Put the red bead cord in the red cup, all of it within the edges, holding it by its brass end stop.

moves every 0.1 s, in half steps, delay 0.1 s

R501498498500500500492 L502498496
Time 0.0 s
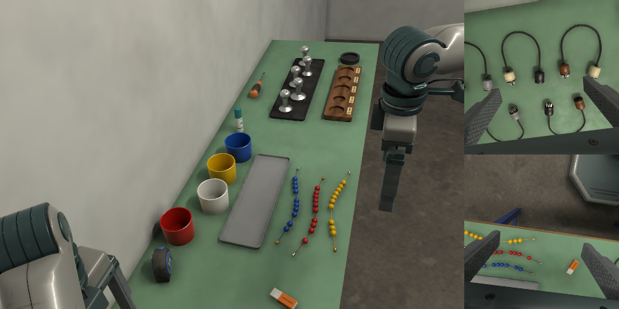C539 R561639389500600500468500405128e643584404 L436647318500600500533500595128e474613249

R499502511500492500500
R495510531500478500488
R489520557500464500500
R485532578500456500488
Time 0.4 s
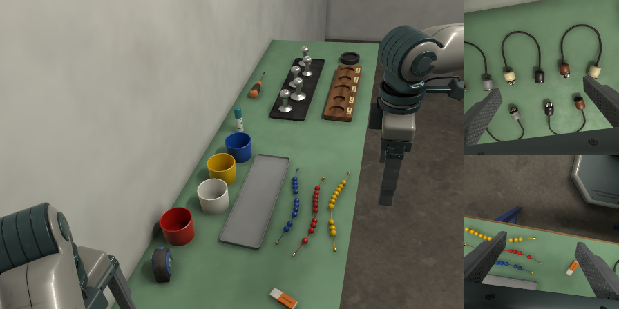C539 R560640393500600500477500403108e643587407 L436647318500600500533500595128e474612249

R482540592500452500500
R480546595502452501488
R481550598502452501500
R481556598502452501487
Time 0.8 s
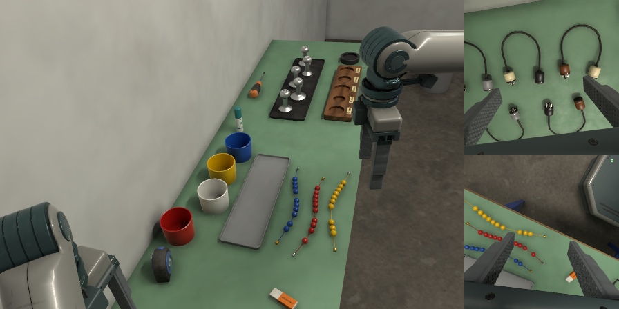C539 R556648409500600499504499400084e639598413 L436647318500600500533500595128e474612249

R480562600503450499500
R480566600504450500488
R480572600504450502500
R480576600504452502488
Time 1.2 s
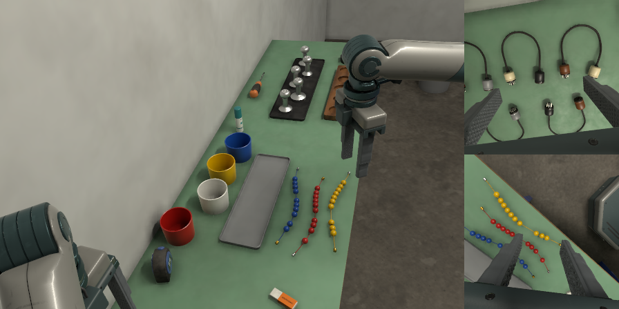C539 R553659426500600499532499405059e636606416 L436647318500600500533500595128e474613249

R480582600502452501500
R480586600504452502489
R480592600504452502500
R480596600504450502500
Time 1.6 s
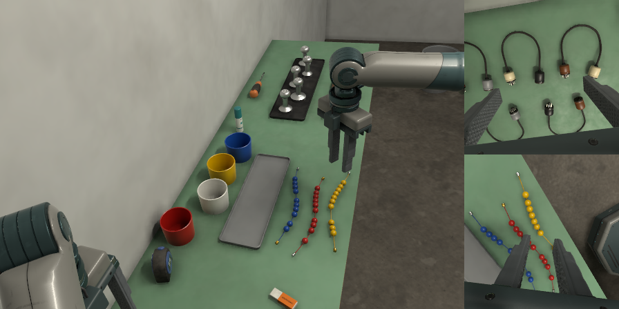C539 R549673442500600498557499418036e631610418 L436647318500600500533500595128e474613249

R479598597504450502500
R480600595504450502500
R481592585504454502500
R484578570504456502500
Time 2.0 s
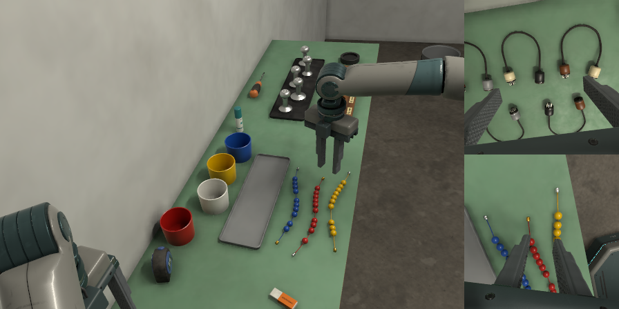C539 R546690458501600499578498437036e621609420 L436647318500600500533500595128e474613249

R487552547503466504500
R492526525
hold
R500498500
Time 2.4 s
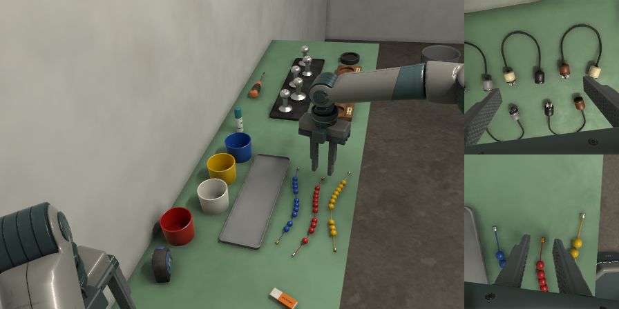C539 R544698464500600499586499449036e615611421 L436647318500600500533500595128e474613249

hold
hold
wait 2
R503494495
hold
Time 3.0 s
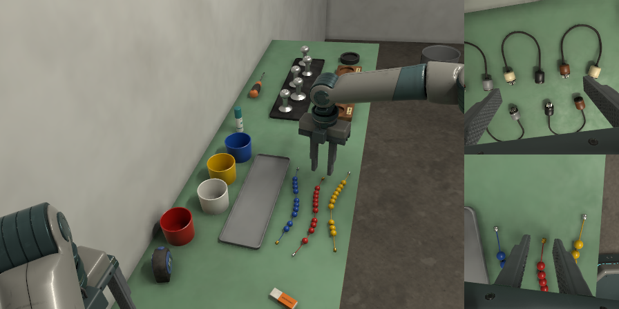C539 R544698465499600500586500449036e616611421 L436647318500600500532500595128e474613249

R503494495
hold
hold
R501510494501498498497
R503524490501496498496
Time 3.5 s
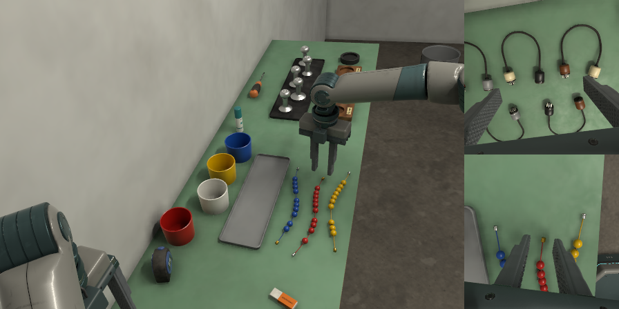C539 R544697464500600500586500449036e616611421 L436647318500600500533500595128e474613249

R504534488501494498500
R505534491500496500494
R504526493
R503516495502498501500
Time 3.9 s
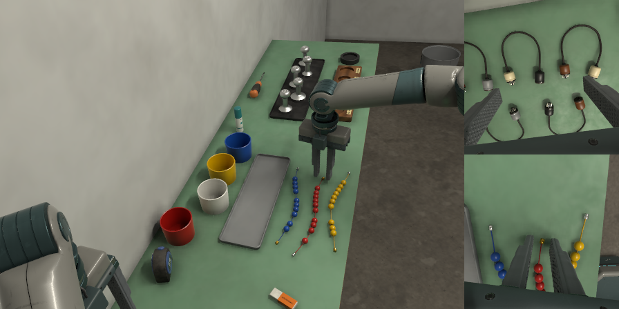C539 R544703463500600500587499451026e615612421 L436647318500600500533500595128e474613249

R502508496
hold
hold
R502496496500500500474
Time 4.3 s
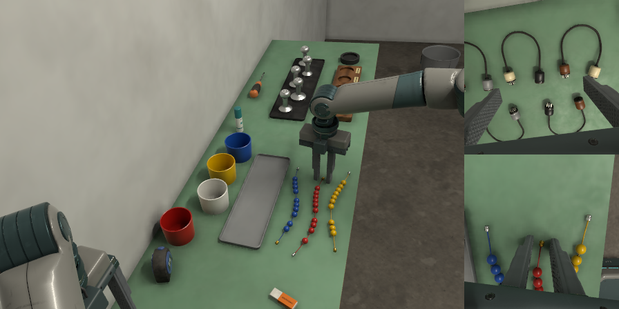C539 R544705463500600500588500452026e616613421 L436647318500600500533500595128e474613249

hold
hold
hold
R501494498
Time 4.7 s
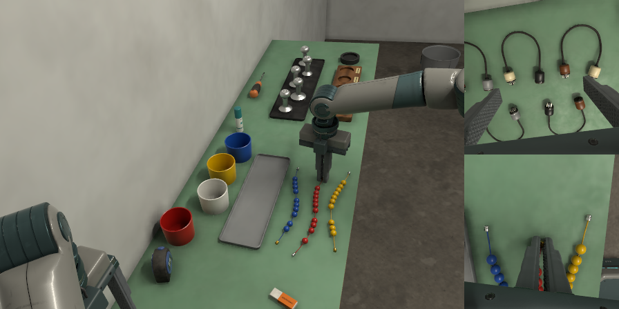C539 R544705463500600500588500452007e616613421 L436647318500600500532500595128e474613249

R501480498
R503460499
R502432496502500505500
R504410497503500508500
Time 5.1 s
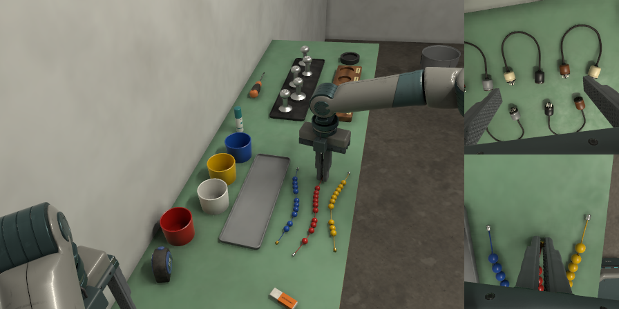C539 R544701463500600500588500452007e617612421 L436647318500600500533500595128e474613249

R502396496506500519500
R504392497508500524500 L504498497
R503394495510500530500
R504394497510500532500
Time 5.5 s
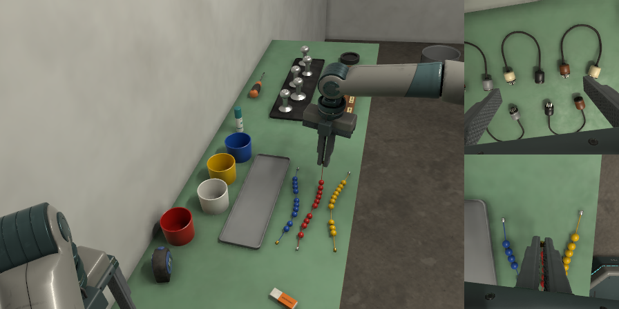C539 R544685463489599504587511452007e629617420 L436647318500600500533500595128e474613249

R502394496510500532500
R502394496510500532500
R503394495511500531500
R505396496511500531500
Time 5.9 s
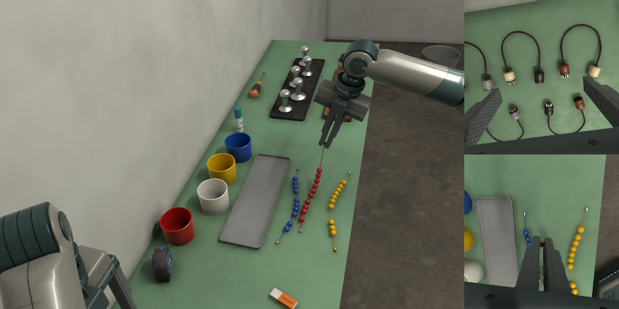C539 R544668463470595510583531453007e635635420 L436647318500600500532500595128e474613249

R504400497511500531500
R504404497510500528500e499534497
R502414496510502525500e501518498
R502424496509500522500e503506499 L502498496
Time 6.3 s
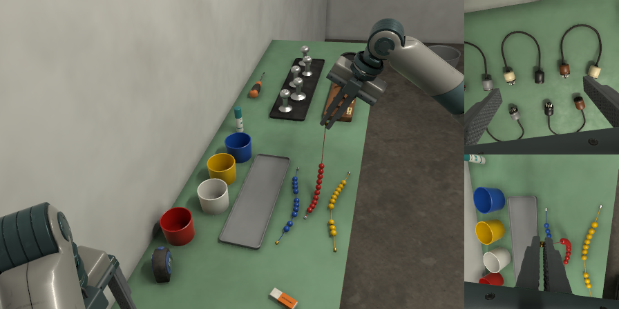C539 R544651463455588516576547456007e635643420 L436647318500600500533500595128e474612249

R502438496506500519500
R501448498505500516500
R502456496504500513500
R501460494505500512500
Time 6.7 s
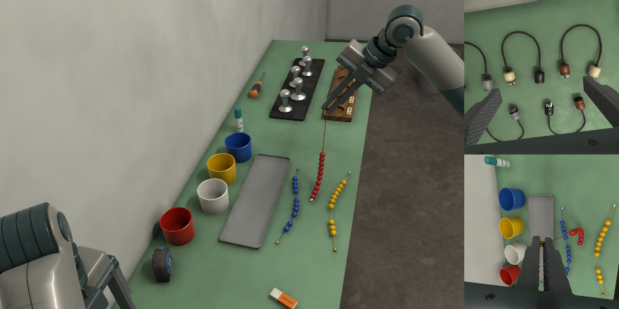C539 R545641463446582519570557458007e635645420 L436647318500600500533500595128e474613249

R498462490503500511500
R497464487503500508500
R495468484
R494472481
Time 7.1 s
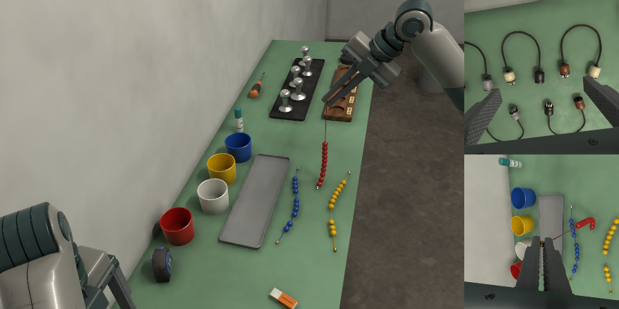C539 R544636462441578520567561459007e635644420 L436647318500600500533500595128e474613249

R493476478
R495476479
R497468485
R498458490
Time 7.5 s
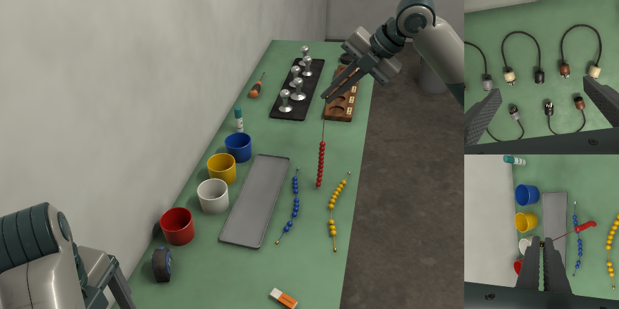C539 R543632459441578521567562459007e635640420 L436647318500600500533500595128e474613249

R500436496
R502420496
R502406496
R502402496
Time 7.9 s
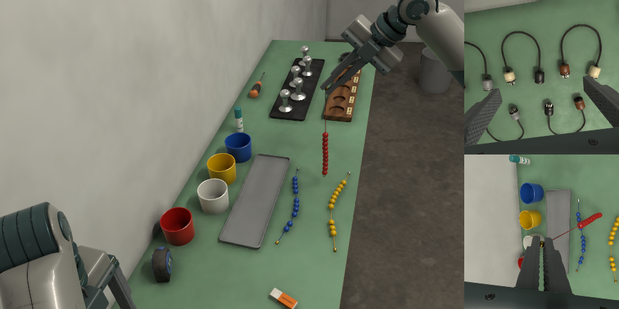C539 R543622459441578520567561459007e637626419 L436647318500600500533500595128e474613249

R502416496
R502436496
R502462496
hold
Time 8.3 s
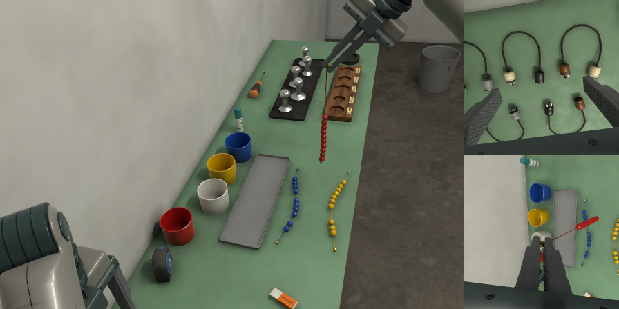C539 R543609458441578520567561459007e639613417 L436647318500600500532500595128e474613249

hold
hold
hold
R497498496
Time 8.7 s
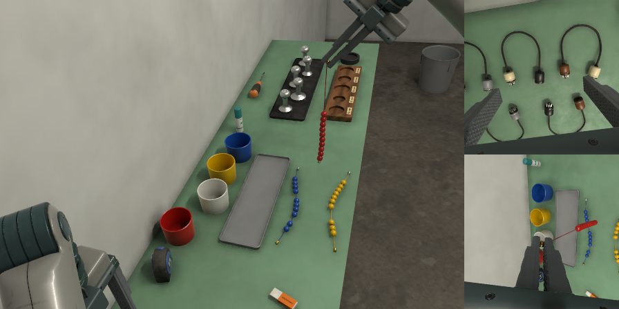C539 R543608459441578520567562459007e639613417 L436647318500600500533500595128e474613249

R492498494502500501500
R480500490
R468498484
R453498478
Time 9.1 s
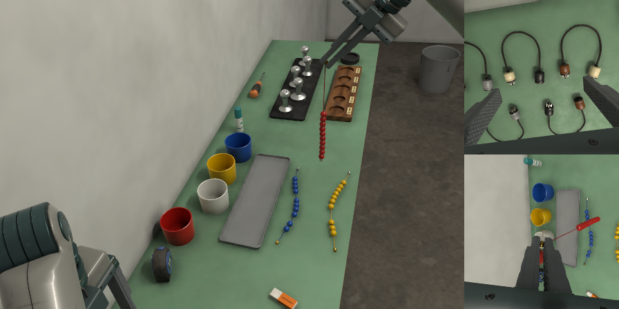C539 R541608458441578521567562459007e638611417 L436647318500600500533500595128e474613249

R438496472
R423496465
R410496461
R397496456
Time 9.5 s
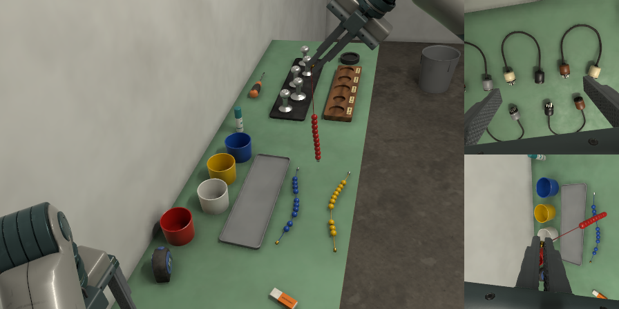C539 R532608455441578521567562459007e636605416 L436647318500600500533500595128e474613249

R385496452
R374496447
R369496444
R367496443
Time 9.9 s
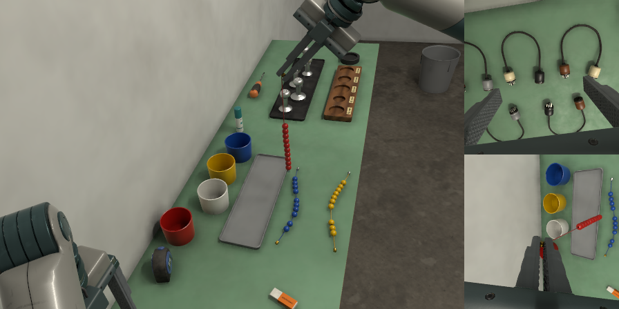C539 R511608446441578521567561459007e624588412 L436647318500600500533500595128e474613249

R366496445
R366496445
R366496445
R366496442
